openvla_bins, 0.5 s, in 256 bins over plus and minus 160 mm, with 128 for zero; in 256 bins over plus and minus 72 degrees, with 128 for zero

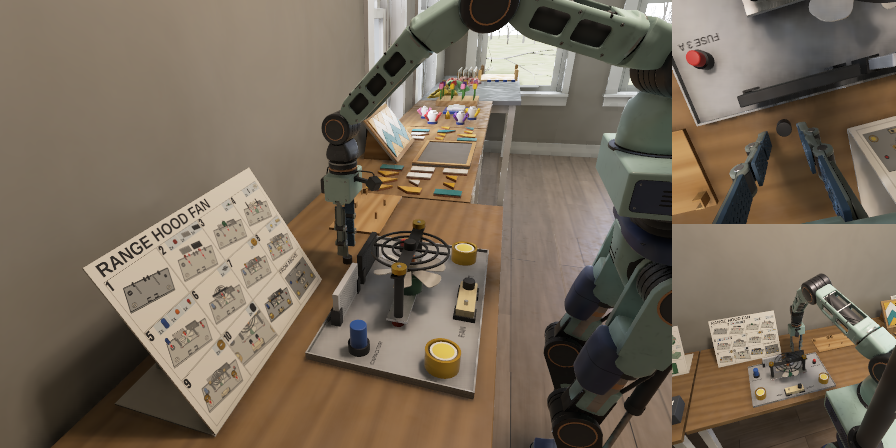R 25 44 1009, 5 90 43, -35 42 -84, 40. Base. Camera 535, -5 -90 -44

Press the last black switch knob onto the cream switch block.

129 147 136 128 128 128 74 128 128 128
